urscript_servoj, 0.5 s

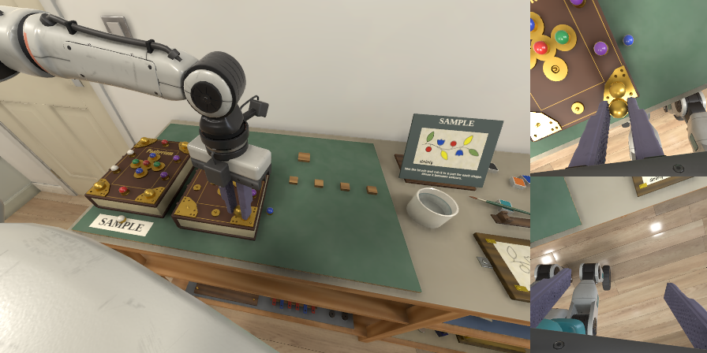R joints 152 67 -115 118 -54 108 -119, 311 -309 295, 0 0 -100, -17 -98 0, 128. L joints 120 53 -112 130 104 -80 73, 337 199 120, 1 -1 -100, 2 -100 1, 25. Torso joints 326. Base. Head 27 46. Camera 142 37 476, 62 32 -72, 46 -89 0
servoj([2.6491, 1.1715, -2.0062, 2.0553, -0.9467, 1.8874, -2.0703]) # right
rq_move(0) # right
servoj([2.0881, 0.9316, -1.9630, 2.2772, 1.8218, -1.3911, 1.2804]) # left
rq_move(206) # left
set_torso([0.326])
set_base([0.000, 0.000, 0.0000])
set_head([0.4727, 0.8028])

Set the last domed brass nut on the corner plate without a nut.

servoj([2.6481, 1.1712, -2.0069, 2.0543, -0.9485, 1.8880, -2.0717]) # right
servoj([2.1641, 1.4275, -2.0341, 2.3244, 1.7197, -1.6128, 1.6655]) # left
rq_move(255) # left
set_base([0.000, 0.000, 0.0003])
